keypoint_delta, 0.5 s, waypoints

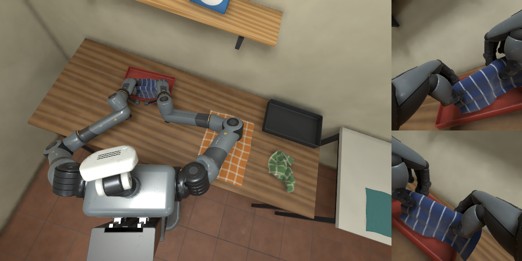R -105 1009 602, -20 91 35, 2 -36 93, 15, tips 16 25 124, 24 55 125, 6 57 126, -13 40 65. L -219 1007 603, 23 91 34, -2 35 -94, 10, tips 17 -32 123, 25 -59 124, 6 -58 124, -13 -41 60. Base. Camera 1146, 11 94 33, 99 -11 0

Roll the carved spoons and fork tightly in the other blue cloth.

R497516556503490532502497503t500505499i500499500m500498499r500500499 L497517560501492520502492510t500498500i500502499m500501500r500500502 B500500500
